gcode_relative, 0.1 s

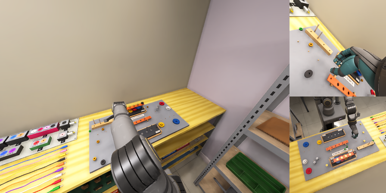R 520 94 119, 0 -1 -100, 100 2 0, 18, tips 12 24 105, 20 55 105, 6 54 105. Base. Camera 20 122 624, 76 -35 -55, -42 -91 0

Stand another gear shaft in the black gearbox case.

G91 G1 X14.8 Y17.3 Z-1.1 A0.0 B0.0 C0.0 S17.9
